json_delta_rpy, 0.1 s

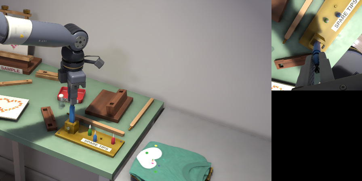R 610 -246 141, 0 0 -100, -58 -81 0, 12. Camera -284 -845 850, 79 33 -52, 44 -89 11

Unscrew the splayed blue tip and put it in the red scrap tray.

{"arm": {"position": {"x": 0.3, "y": -0.8, "z": 5.0}, "grip": 0.00}}
